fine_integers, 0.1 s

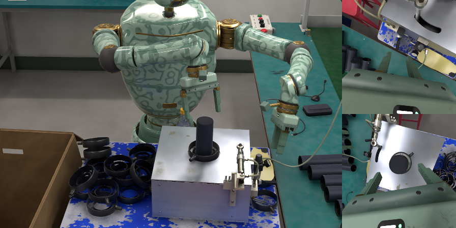R 599 69 305, 32 11 -94, 31 -95 -1, 100. L 693 301 212, 27 -22 -94, -96 -7 -26, 42. Camera 2119 -174 1222, -85 8 -52, 9 100 0
59943,6915,30534,-30010,-4709,-5233,9981,69253,30099,21206,-22089,21207,-5495,4173

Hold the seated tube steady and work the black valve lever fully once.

59756,6829,30970,-30028,-4665,-5226,9981,69263,30035,21172,-22103,21202,-5488,4173
